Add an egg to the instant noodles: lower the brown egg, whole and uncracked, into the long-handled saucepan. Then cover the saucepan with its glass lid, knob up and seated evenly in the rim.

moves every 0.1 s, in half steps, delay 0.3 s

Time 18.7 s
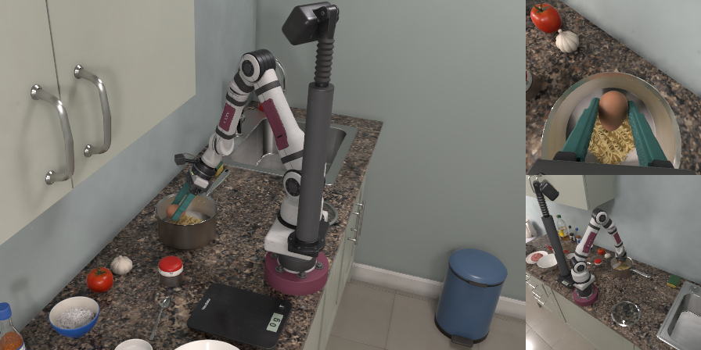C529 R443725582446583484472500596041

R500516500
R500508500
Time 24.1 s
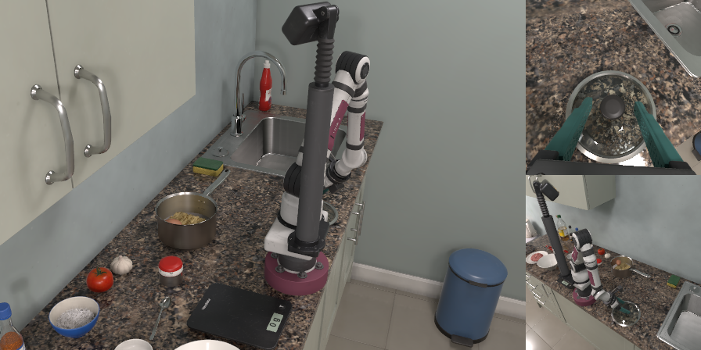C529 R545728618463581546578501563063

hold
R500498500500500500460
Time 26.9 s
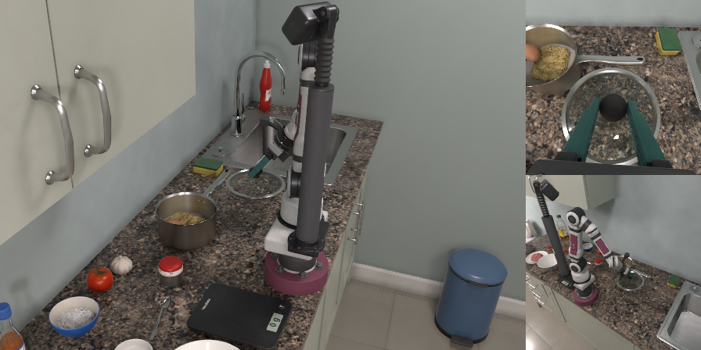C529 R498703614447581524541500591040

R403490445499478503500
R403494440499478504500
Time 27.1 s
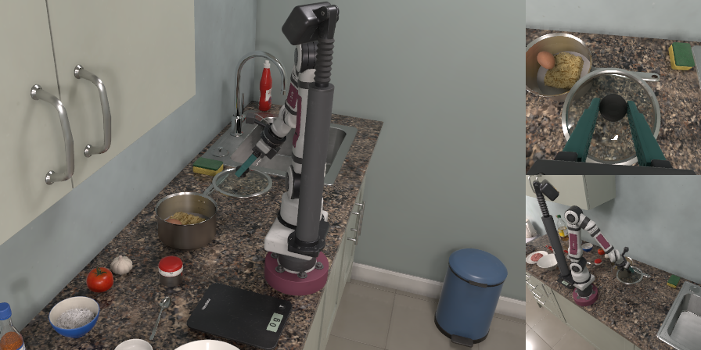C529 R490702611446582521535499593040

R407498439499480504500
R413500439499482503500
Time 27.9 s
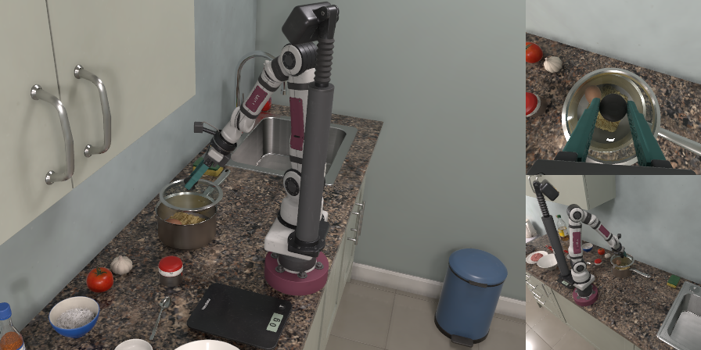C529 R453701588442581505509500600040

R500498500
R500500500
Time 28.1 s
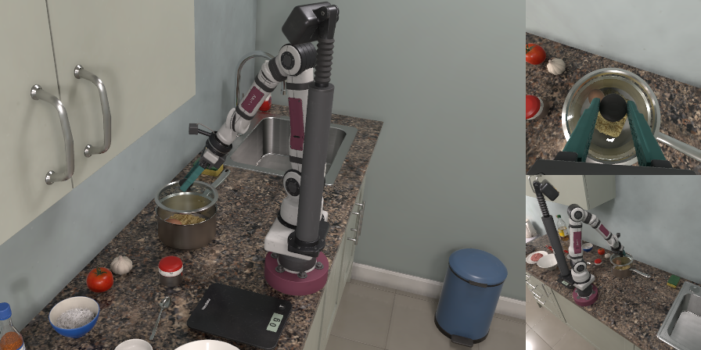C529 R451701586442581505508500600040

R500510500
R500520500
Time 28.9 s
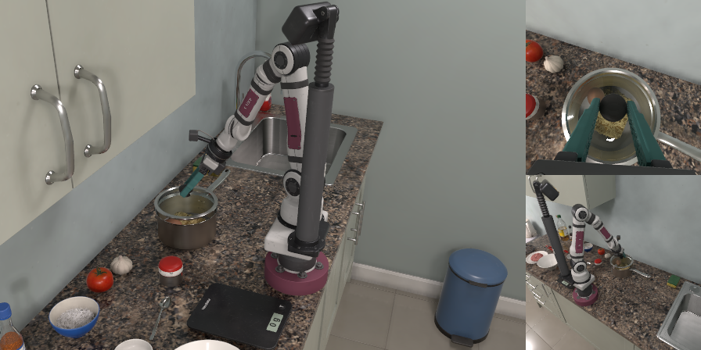C529 R451706586441581505508500600040

R500510500
R500506500
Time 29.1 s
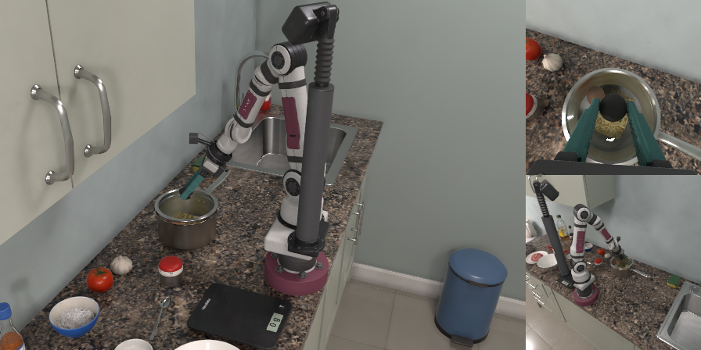C529 R451707586441581505508500600040

hold
R500500500
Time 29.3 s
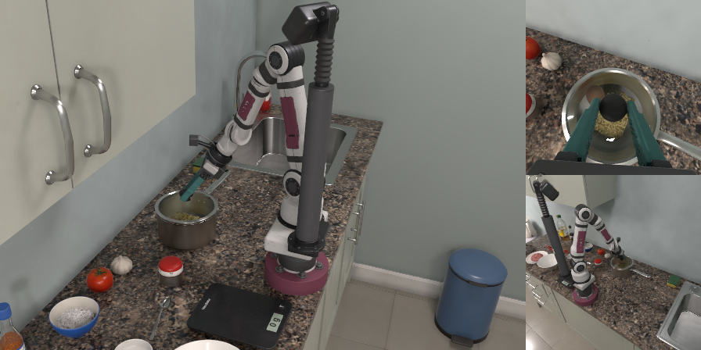C529 R451709586441581505508500600040

R500500500
hold
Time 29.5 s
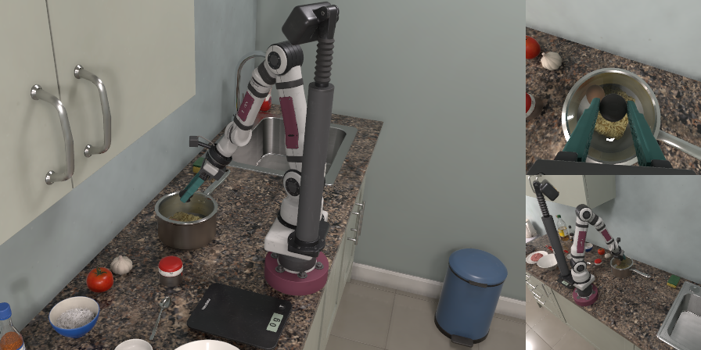C529 R451710586441581504508500600040

R500498500500500500500
hold
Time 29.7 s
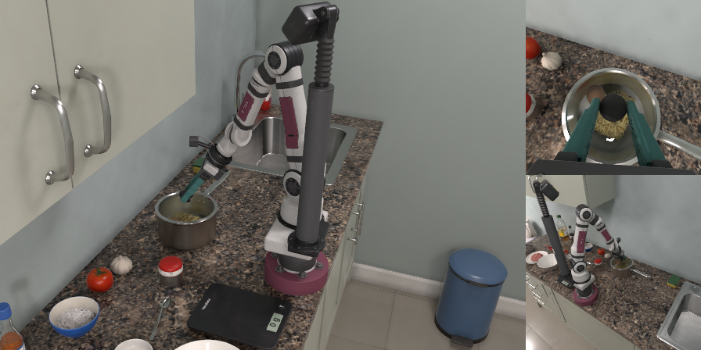C529 R451710586441581504508500600040

hold
hold
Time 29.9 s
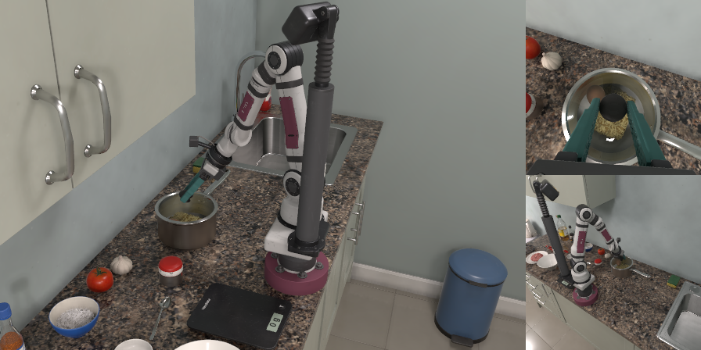C529 R451710586441581504508500600040

R500500500500500500526
hold
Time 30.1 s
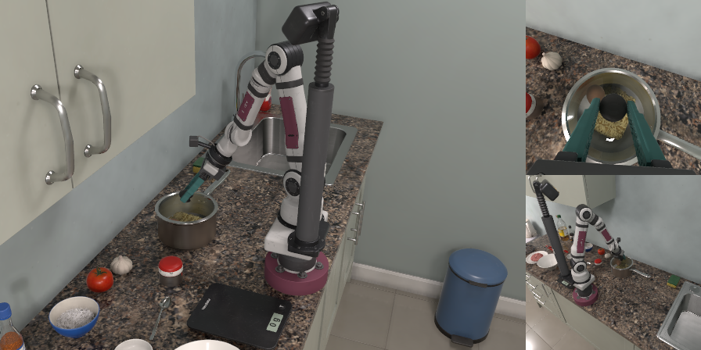C529 R451710586441581504508500600040

hold
hold
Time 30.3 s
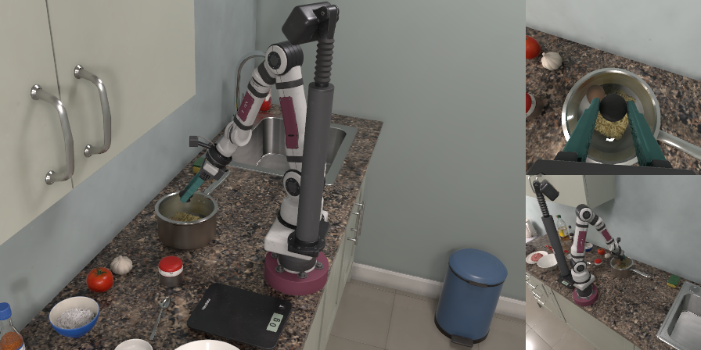C529 R451710586441581504508500600040

hold
hold
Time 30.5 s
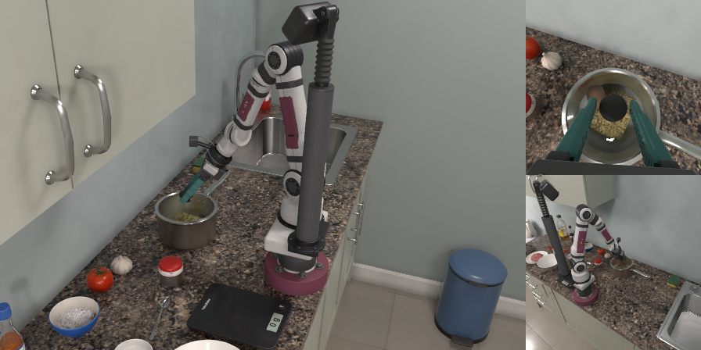C529 R451710586441581504508500600057

hold
R500492500
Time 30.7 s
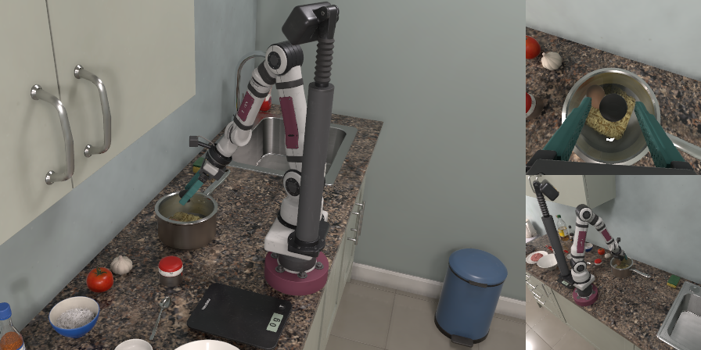C529 R451710586441581504508500600066

R503478501
R504462501
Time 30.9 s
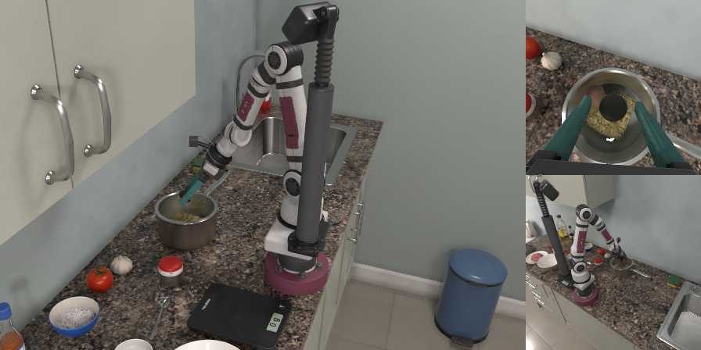C529 R451710586441581504508500600066

R508450499
R513442500
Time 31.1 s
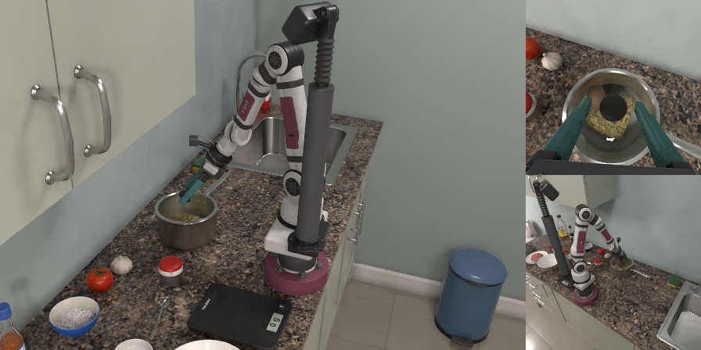C529 R451709586441581504508501600066

R516444499
R518454498
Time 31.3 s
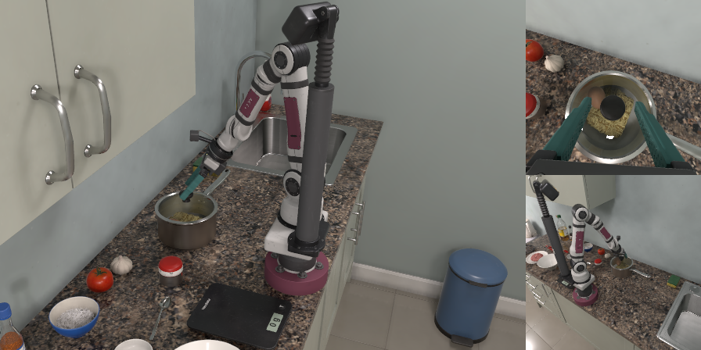C529 R452704586441581504508500600066

R515464499500498500500
R508480499
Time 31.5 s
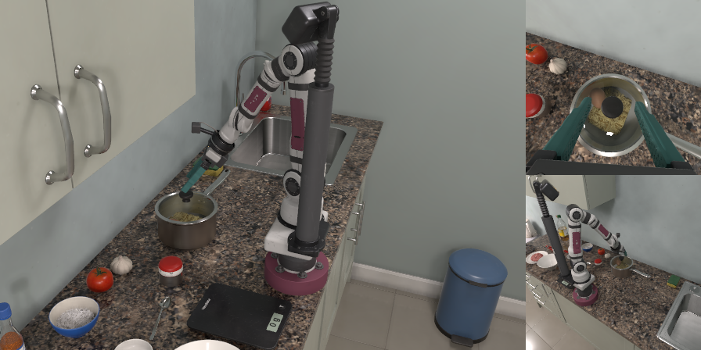C529 R453700586441581504508500600066

hold
R500500500
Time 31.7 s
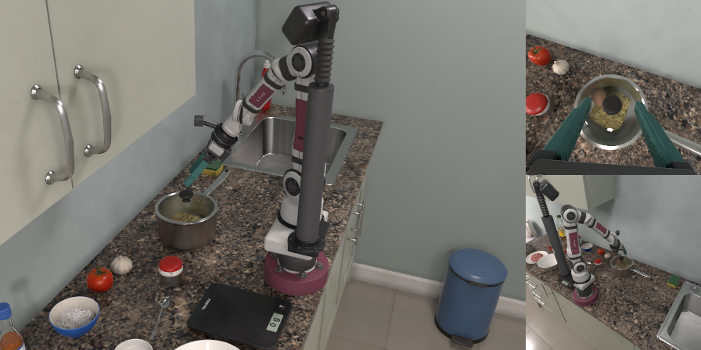C529 R455694585441581504508500600066

R500500500
hold
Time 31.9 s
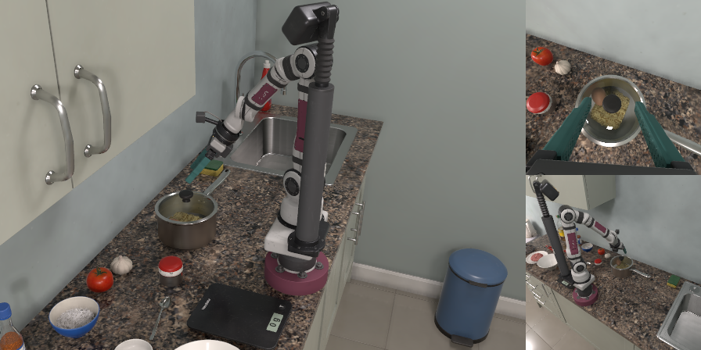C529 R456692586441581504507500600066

hold
hold
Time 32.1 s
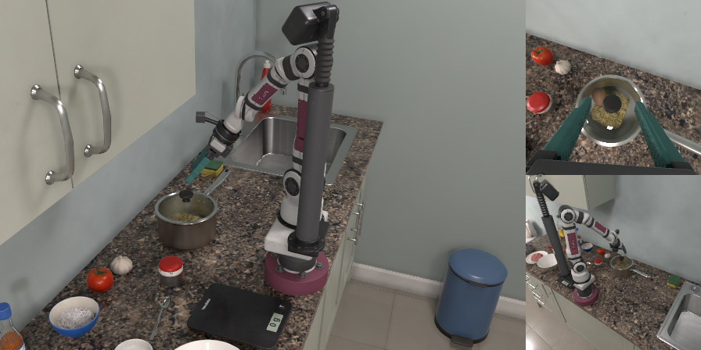C529 R456692586441581504507500600066

hold
hold
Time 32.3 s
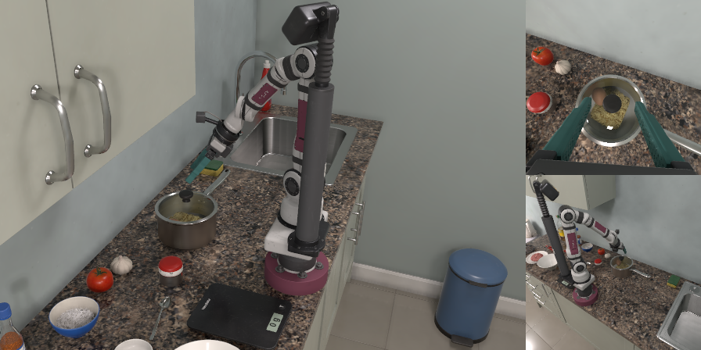C529 R456692585441581504507500600066

hold
hold
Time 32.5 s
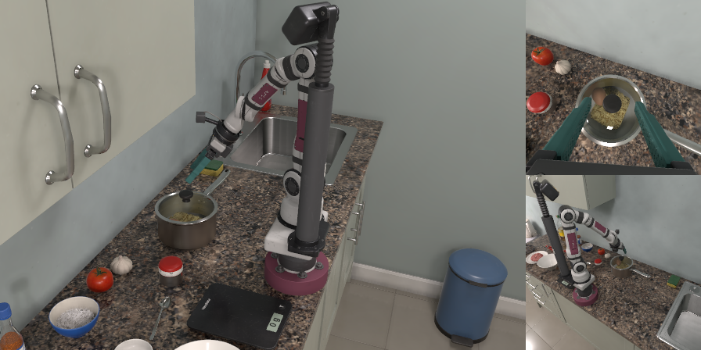C529 R456692585441581504507500600066

hold
hold
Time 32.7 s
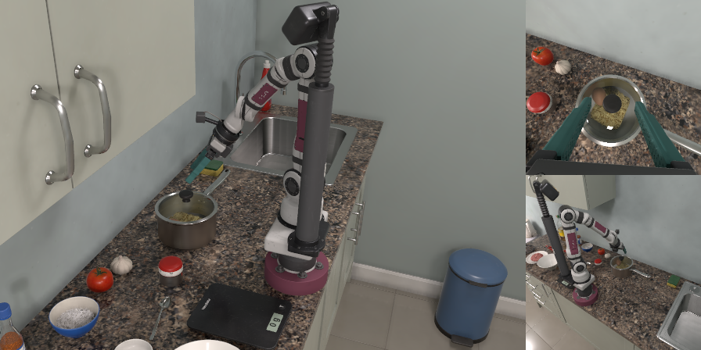C529 R456692585441581504507500600066

hold
hold
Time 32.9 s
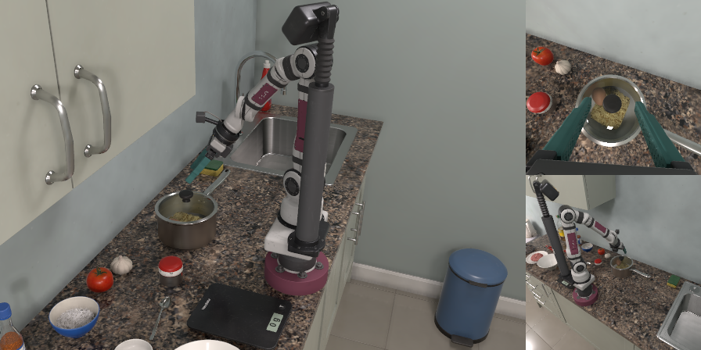C529 R456692585441581504507500600066

hold
hold
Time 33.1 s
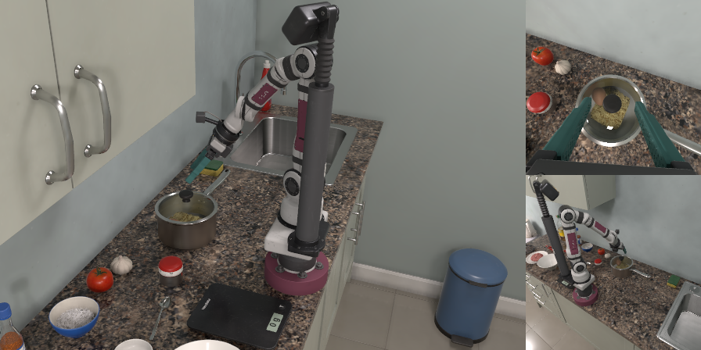C529 R456692585441581504507500600066

hold
hold
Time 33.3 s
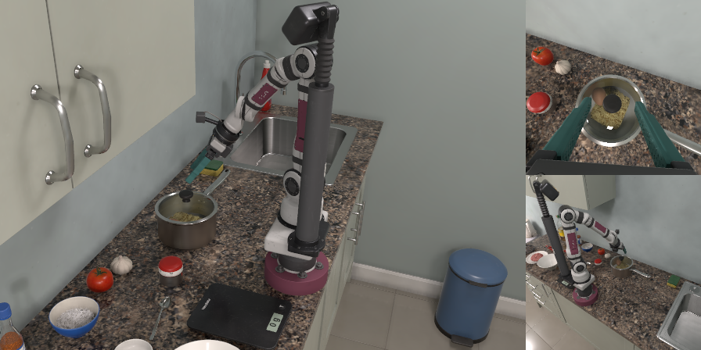C529 R456692585441581504507500600066

hold
hold
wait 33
done
